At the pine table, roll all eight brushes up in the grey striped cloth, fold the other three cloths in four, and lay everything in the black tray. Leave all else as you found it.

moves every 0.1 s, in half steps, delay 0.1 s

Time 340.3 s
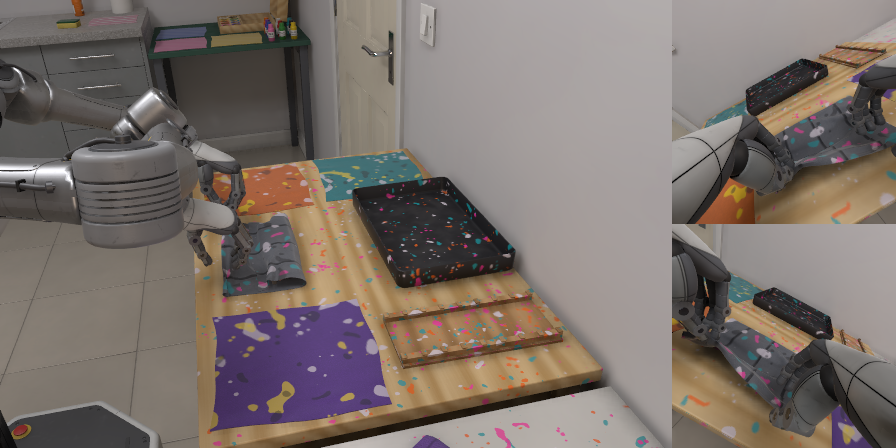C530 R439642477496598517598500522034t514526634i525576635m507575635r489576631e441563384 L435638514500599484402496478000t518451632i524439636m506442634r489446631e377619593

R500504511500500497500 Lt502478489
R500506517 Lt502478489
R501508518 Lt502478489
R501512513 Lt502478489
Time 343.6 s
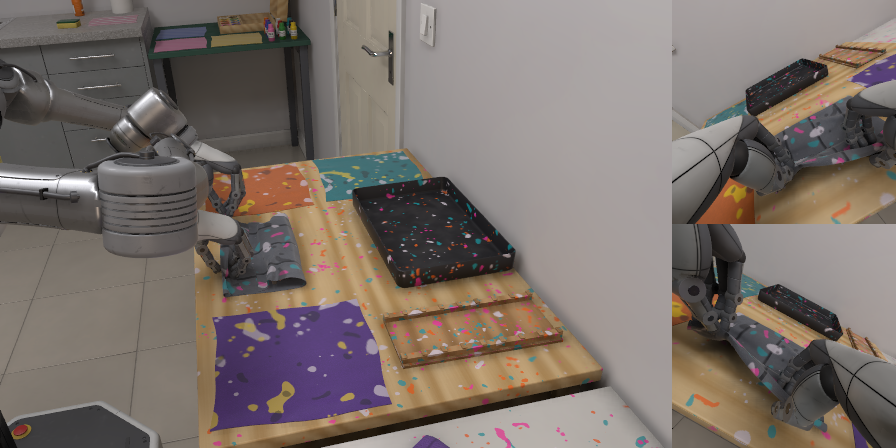C530 R439650481497598517598499522015t516535634i525566635m507567635r489566631e443570390 L435638514500599484402496478000t518451632i524439636m506442634r489446631e377619593

Rt500502499i500499500r500498500 Lt502478489
Rt500505499i500497500m500498500 Lt502478489
R497500500t501514496i499493498m500496499r500498500 Lt502478489
Rt502520492i499489496m500494497 Lt502478489
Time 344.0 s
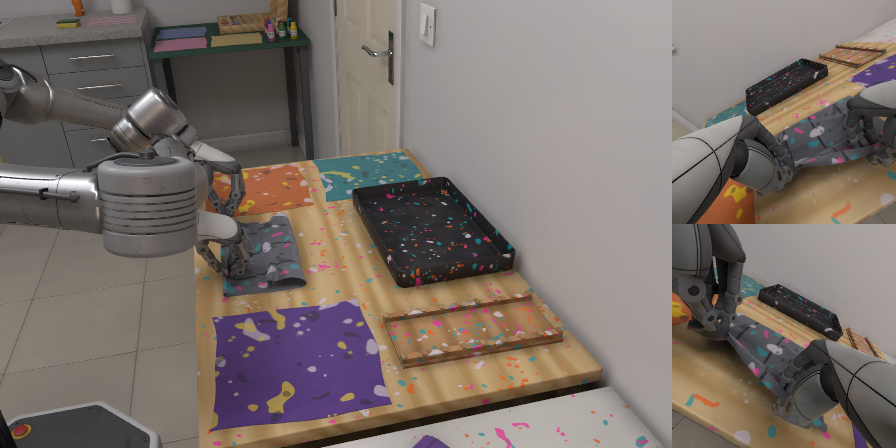C530 R439650481497598517598499522009t517540633i524564635m507566635r489563631e443570390 L435638514500599484402496478000t518451632i524439636m506442634r489446631e377619593

Rt501516494i499491497m500494498r500498500 Lt502478489
Rt501515493i499490496r500498500 Lt502478489
R496498498t501517492i498488495m499496499 Lt502478489
Rt501518492i498486495m499496499r500498500 Lt502478489
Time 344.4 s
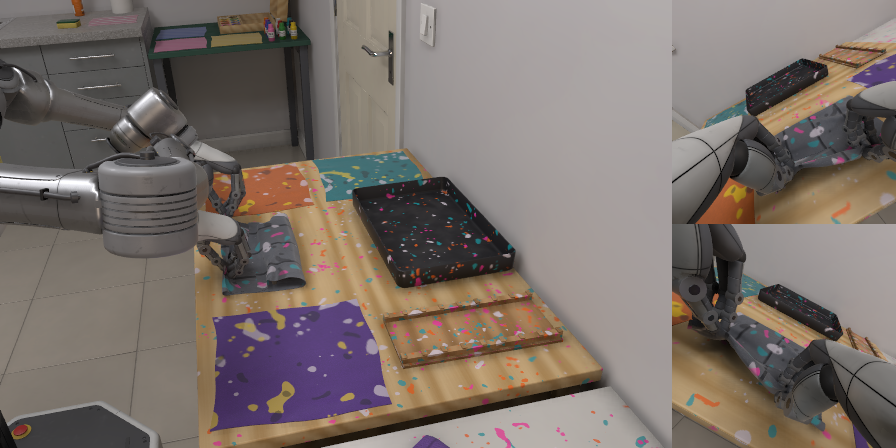C530 R439651481497598517598499522000t518548631i524562634m507560633r489561631e443570390 L435638514500599484402496478000t518451632i524439636m506442634r489446631e377619593

Rt501518492 Lt502478489
Rt501518492m500496499 Lt502478489
Rt501519491i498485494m500495498r500498500 Lt502478489
Rt502519491i498484494 Lt502478489
Rt502520491 Lt502478489
Rt502520491 Lt502478489
Rt502520491m500495498r500499500 Lt502478489
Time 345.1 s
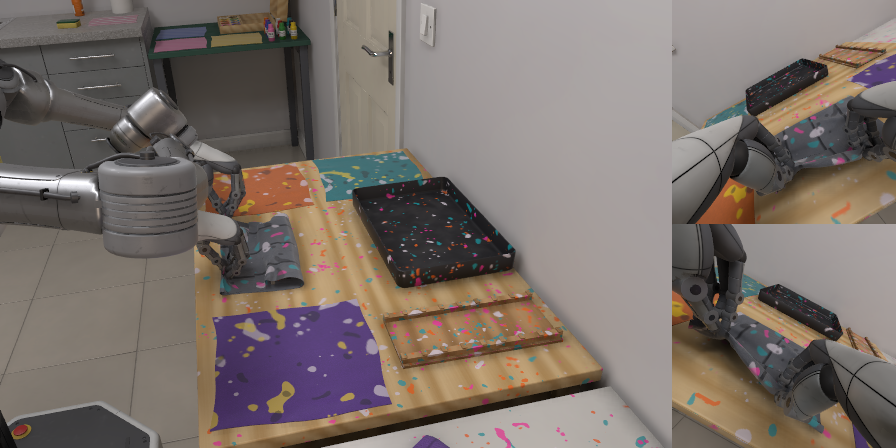C530 R439650481497598517598499522000t519549632i525562635m506559634r489557632e443570390 L435638514500599484402496478000t518451632i524439636m506442634r489446631e377619593

Rt502520490 Lt502478489
Rt502520490i497483494 Lt502478489
Rt502520490m500494498r500499500 Lt502478489
Rt502520490 Lt502478489
Rt502521490i497483493 Lt502478489
Rt502521490m500494497r500499500 Lt502478489
R499492499t502522490 L500498500t502478489
R503486497503500500500t502522490 L501496501497500500500t502478489
R507478496506500500500t502522489 L504496502496500498500t502478489
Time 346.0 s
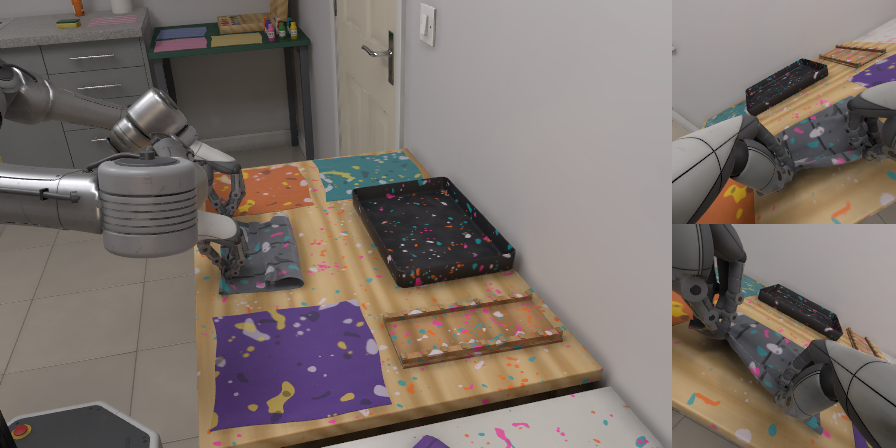C530 R439650481497598517598499522000t518549632i524562636m506559634r489556632e443570390 L435638514500599484402496478000t518451632i524439636m506442634r489446631e377619593

R510472496507500502500t502522489i498482492m500493497 L507496502496500498500t502478489
R511468497t502522489 L508496503496498498500t502478489
R514468497503500503500t502522489 L510494504496498498500t502478489
R516472499503500503500t502522489i496483493m499493497r500499500 L511494503496500498500t502478489
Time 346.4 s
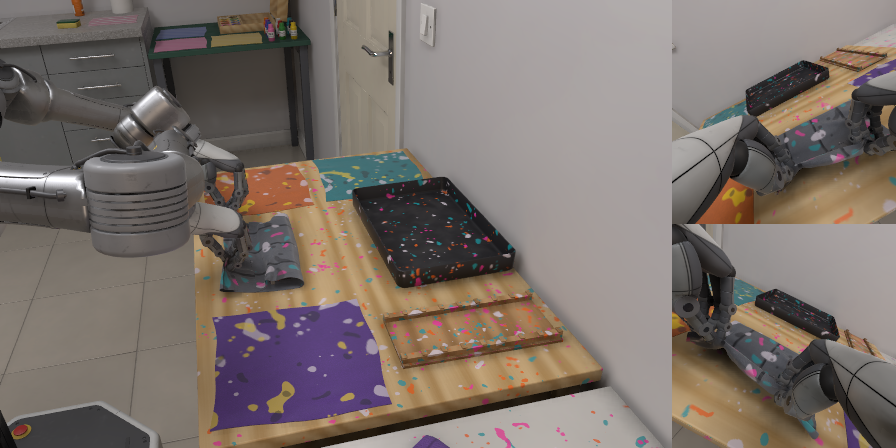C530 R441645481497598521598499522000t518549632i526561635m507559634r489555632e442567386 L437637514501598481402496478000t518451632i524439636m506442634r489446631e376619594

R517474500501500504500t502522489 L513494505496500498500t502478489
R520476503t502522489 L514492503497500500500t502478489
R525476503498500504500t502522489 L515490505499500501500t502478489
R525480503500500506500t502522489 L518492505499500501500t502478489
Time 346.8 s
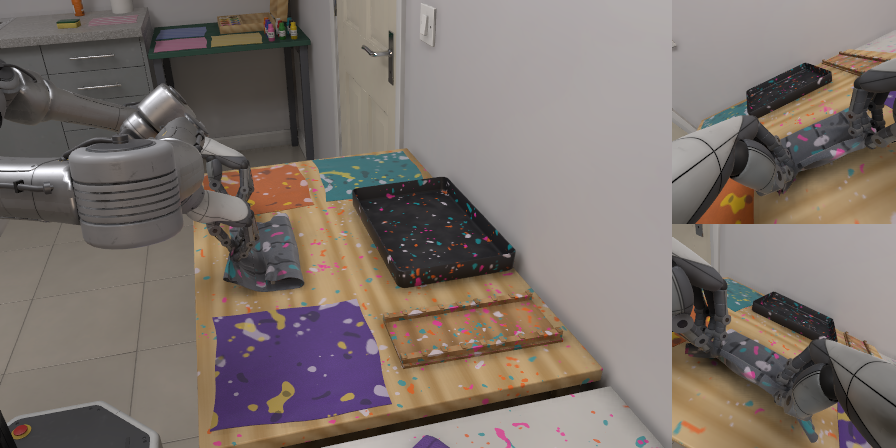C530 R446639481494597521598501522000t518549632i527560635m506559634r489555632e440562384 L440636515501598478403496478000t518451632i524439636m506442634r489446631e376618595

R528484503500500506500t502522489 L521494505499500501500t502478489
R527488505498500504500t502522489 L524494505499500501500t502478489
R527492505498500504500t502522489 L525494506499500501500t502478489
R528494506t502522489 L527496505498500504500t502478489
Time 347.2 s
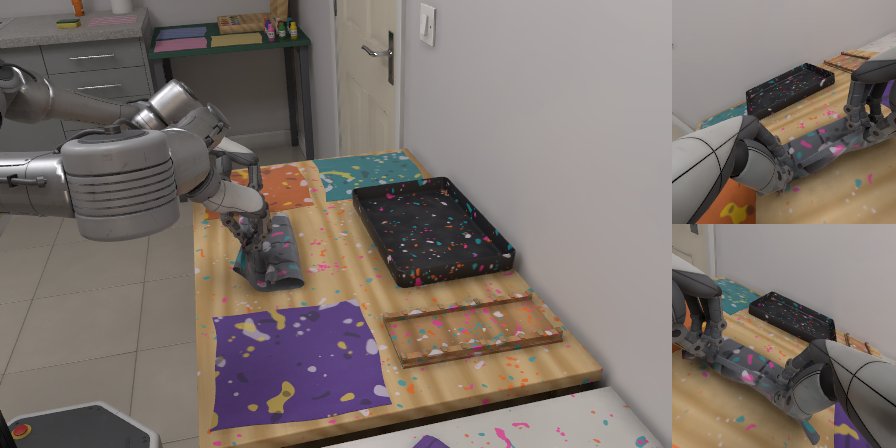C530 R451636482490597521597505522000t518549632i527560635m506559634r489554632e440560383 L444635517500597477403494478000t518451632i525439636m506442634r489446631e378617595

R530494505500500503500t502522489 L528498506498500504500t502478489
R530496505500500506500t502522489 L530498505498500504500t502478489
R528498506500500506500t502522489 L528498506498500504500t502478489
R531500506498500504500t502522489e504500513 L531500506500500506500t502478489e516484496
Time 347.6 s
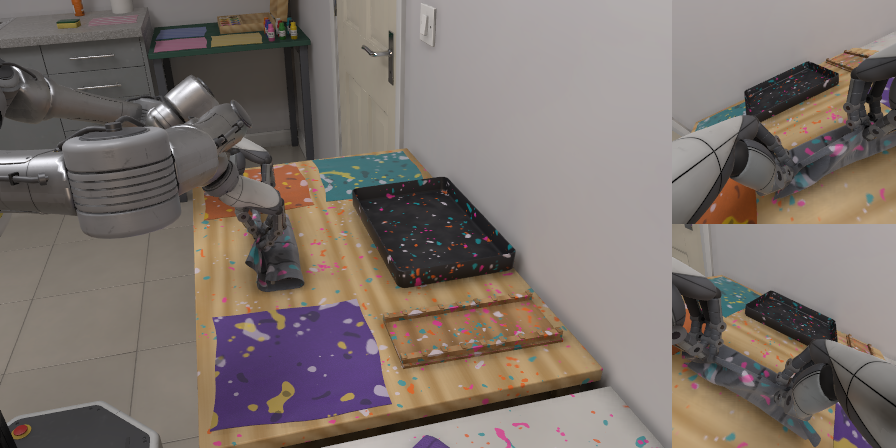C530 R457635484487597520597509522000t518549632i527560635m506559634r489554632e440560384 L451635518496597476403491478000t518451632i524439636m506442634r489446631e380615594

R534504506498500504500t502522489e504502510 L531506506t502478489
R534508506500500506500t502522489e505510514 L532510508498500504500t502478489
R531512506t502522489 L532514508498500504500t502478489
R524512505500502503500t502522489 L525510506498498504500t502478489
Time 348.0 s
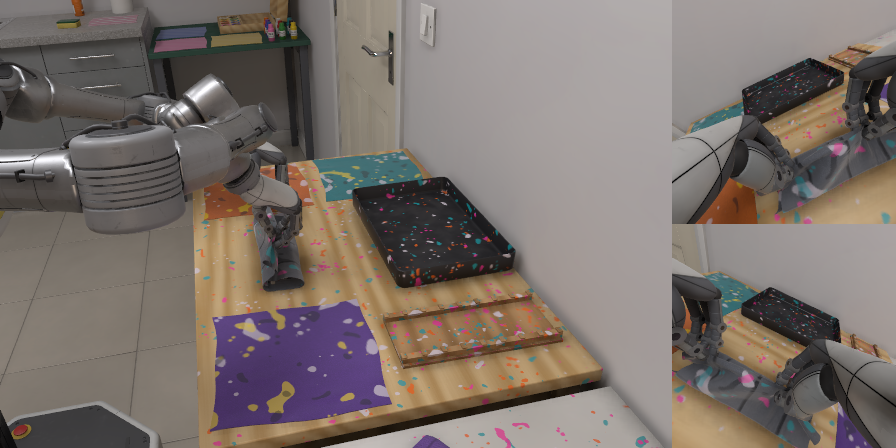C530 R464637485483597519597513522000t518549632i527561635m506559634r489554632e441560386 L457636519492597475403487479000t518451632i524439636m506442634r489446631e383613593

R517510503500500503500t502522489 L517508503t502478489
Rt502522489 L507504502t502478489
R501498499t502522489 Lt502478489
Rt502522489 Lt502478489
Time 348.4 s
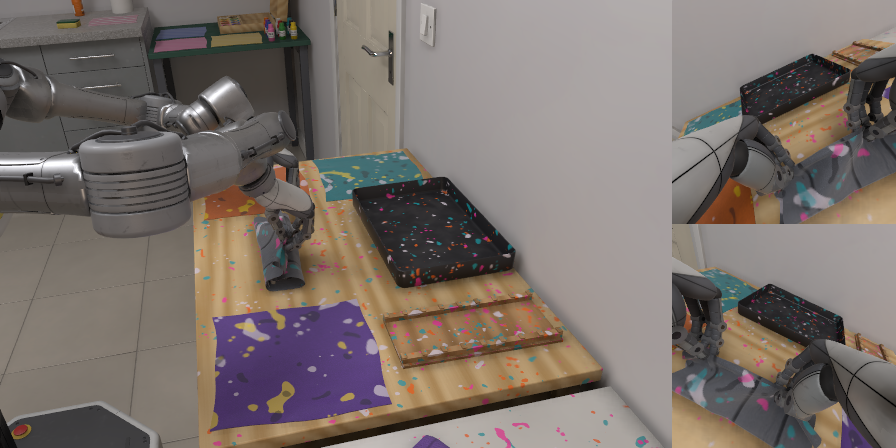C530 R468639486480596519596515522000t518549632i527561635m506559634r489554632e442562388 L462639521490596475404484478000t518451632i524439636m506442634r489446631e384613591

Rt502522489 Lt502478489
Rt502522489 Lt502478489
Rt502522489 Lt502478489
Rt502522489 L500498500t502478489
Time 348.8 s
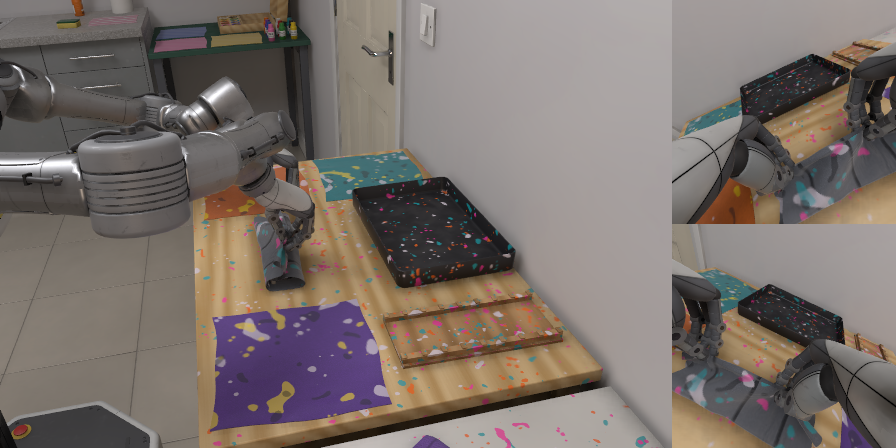C530 R469639486481596519596515522000t518549632i527561635m506559634r489554632e442562387 L462639521490596475404485478000t518451632i524439636m506442634r489446631e384613591

R501498501t502522489 L503498500500500503500t502478489
R507500502499502501500t502522489 L507498502t502478489
R513500502498502504500t502522489 L514500503500502503500t502478489
R518500502500500506500t502522489 L520500503498502504500t502478489
